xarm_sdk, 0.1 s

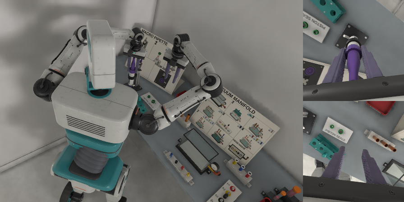R 444 -268 267, 0 0 -100, -27 -96 0, 42. L 531 -22 166, 0 0 -100, -8 100 0, 37. Base. Camera -577 -281 1154, 67 6 -74, 26 -95 16
right.set_servo_cartesian([443.7, -267.6, 266.5, -179.8, 0.0, -15.6])
right.set_gripper_position(281)
left.set_servo_cartesian([531.0, -22.0, 166.3, 180.0, -0.2, -175.2])
left.set_gripper_position(243)
base.move(0.0, 0.0, 0.0)

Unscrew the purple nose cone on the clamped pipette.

right.set_servo_cartesian([443.8, -267.8, 266.3, -179.8, 0.0, -15.6])
left.set_servo_cartesian([533.4, -22.4, 168.8, 180.5, 0.0, -148.2])
left.set_gripper_position(3)
base.move(-0.3, 0.0, 0.0)
